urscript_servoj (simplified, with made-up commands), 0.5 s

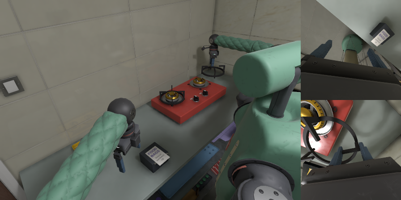R joints 71 108 -74 76 96 -89 -50, 359 -1069 221, 0 -1 -100, 31 -95 1, 50. L joints 99 51 -78 138 107 -98 89, 486 145 319, 0 0 -100, 0 -100 0, 110. Torso joints 634. Base. Camera 193 521 863, 38 -75 -54, -91 -40 -7
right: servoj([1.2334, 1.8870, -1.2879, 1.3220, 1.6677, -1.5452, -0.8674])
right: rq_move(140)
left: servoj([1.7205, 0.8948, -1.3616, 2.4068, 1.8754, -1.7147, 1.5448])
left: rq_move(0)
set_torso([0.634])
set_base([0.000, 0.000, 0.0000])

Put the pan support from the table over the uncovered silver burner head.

right: servoj([1.2141, 1.8300, -1.2373, 1.4409, 1.6592, -1.5661, -0.6944])
right: rq_move(163)
left: servoj([1.7208, 0.8943, -1.3614, 2.4081, 1.8754, -1.7142, 1.5465])
